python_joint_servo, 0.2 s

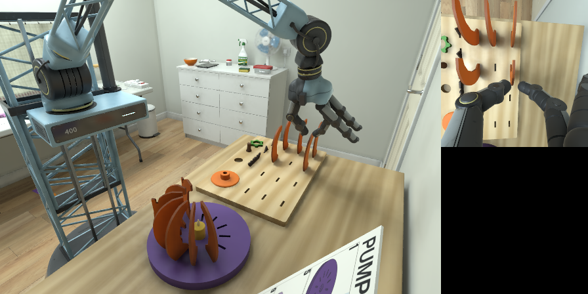R joints -3 48 40 82 -22 49 35, 758 424 168, 5 25 -97, 99 13 8, 12, tips 0 -19 176, 30 122 159, 0 16 178, -30 125 157. Torso joints 507. Camera 1031 -283 475, -60 66 -46, 74 67 -1
arm.servo_j([-0.057, 0.830, 0.691, 1.432, -0.388, 0.863, 0.612])
arm.gripper.move(0.012)
arm.move_thumb(0.000, -0.019, 0.176)
arm.move_index(0.030, 0.122, 0.159)
arm.move_middle(0.000, 0.016, 0.178)
arm.move_ring(-0.030, 0.125, 0.157)
torso.move(0.507)

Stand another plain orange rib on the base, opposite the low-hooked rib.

arm.servo_j([-0.058, 0.833, 0.688, 1.439, -0.390, 0.853, 0.613])
arm.gripper.move(0.014)
arm.move_thumb(0.000, -0.021, 0.176)
arm.move_index(0.030, 0.126, 0.155)
arm.move_middle(0.000, 0.018, 0.178)
arm.move_ring(-0.030, 0.124, 0.157)
